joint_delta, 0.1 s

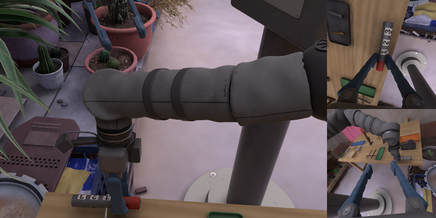R joints 53 46 -41 116 -96 73 -36, 481 -39 281, 7 88 -46, 96 -19 -22, 60. L joints 92 25 -113 84 -121 88 2, 604 168 35, 10 16 -98, -53 -83 -19, 24. Camera 715 544 637, -36 -65 -67, -87 49 0

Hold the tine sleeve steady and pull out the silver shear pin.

L508502501505503507497476
